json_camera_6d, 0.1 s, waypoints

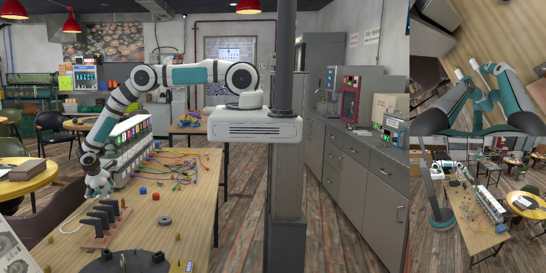R -460 257 1452, 7 73 68, -11 68 -73, 39, tips 0 28 100, 20 -6 147, 16 22 108, -16 22 109, -20 -6 146. Base. Camera 1418, -1 -98 -21
{"arm": {"position": [-0.460, 0.257, 1.452], "rotation": [0.992, 0.022, -0.126, -0.107, 0.680, -0.725], "gripper": 0.039, "thumb": [0.000, 0.028, 0.100], "index": [0.020, -0.006, 0.147], "middle": [0.016, 0.022, 0.108], "ring": [-0.016, 0.022, 0.109], "little": [-0.020, -0.006, 0.146]}, "base": [0.000, 0.000, 0.000]}

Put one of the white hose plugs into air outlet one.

{"arm": {"position": [-0.460, 0.257, 1.453], "rotation": [0.991, 0.029, -0.130, -0.115, 0.683, -0.722], "gripper": 0.039, "thumb": [0.000, 0.028, 0.099], "index": [0.020, -0.007, 0.147], "middle": [0.016, 0.022, 0.108], "ring": [-0.016, 0.022, 0.109], "little": [-0.020, -0.005, 0.146]}, "base": [0.000, 0.001, 0.000]}
